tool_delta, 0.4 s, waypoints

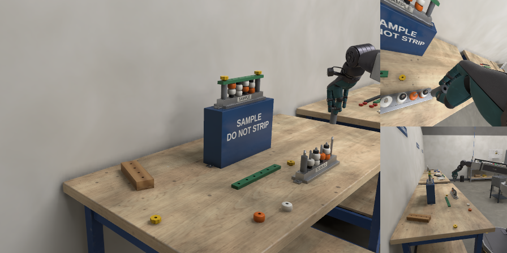R 510 298 1282, 0 100 0, -7 0 100, 16, tips 15 31 122, 21 62 123, 4 63 124, -13 56 120, -28 58 108. Base. Camera 526, 0 27 96, 100 0 0

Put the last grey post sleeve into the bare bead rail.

R495509493500500492484t500503499i500500500m500497499r500500500l500501500
